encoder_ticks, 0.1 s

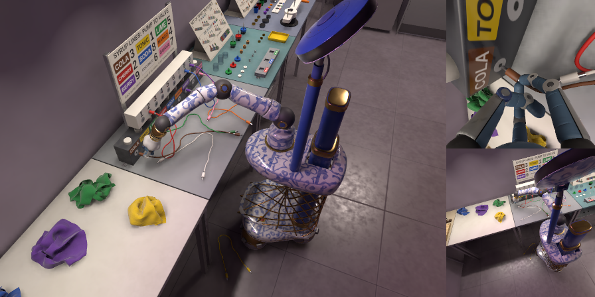R joints -9 60 51 66 -68 52 -106, 663 369 915, 46 15 -87, -89 14 -44, 13, tips 0 28 101, 8 1 144, -7 1 144. Torso joints 497. Base. Camera -143 1226 2169, 27 -62 -74, -92 -39 -1
1943,2731,2630,2800,1276,2637,847,13,0,28,101,8,1,144,-7,1,144,497,0,0,2048

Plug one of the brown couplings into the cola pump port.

1938,2742,2630,2776,1278,2641,831,11,0,28,101,-5,-1,137,7,-1,136,497,0,0,2048
